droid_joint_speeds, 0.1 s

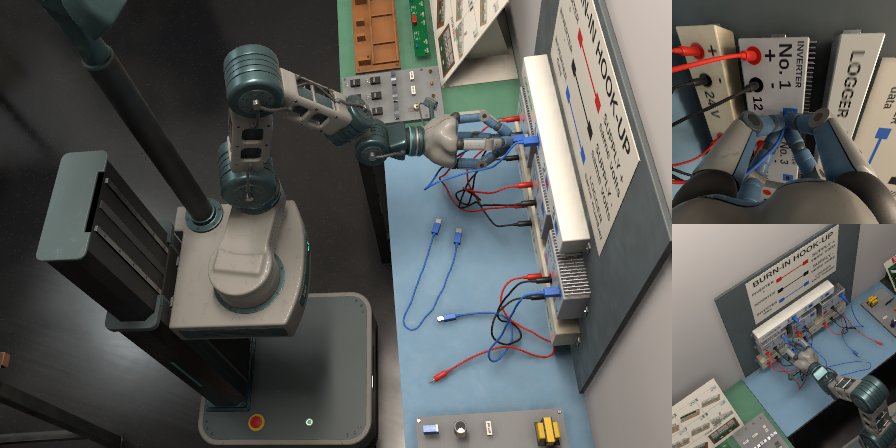R joints -81 70 11 139 12 -48 55, 599 215 237, 98 6 -18, 17 -69 70, 4, tips 0 -11 158, 14 0 158, 0 12 158, -13 0 158. Torso joints 528. Base. Camera 469 -579 1377, -15 48 -87, 99 3 -16

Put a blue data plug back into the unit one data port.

[0.02, -0.01, -0.01, 0.00, -0.03, 0.02, -0.02, 1.00, 0.000, 0.000, 0.000, -0.015, 0.000, 0.001, 0.000, 0.033, 0.000, 0.022, 0.000, 0.003, 0.000, 0.000, 0.000, 0.00]
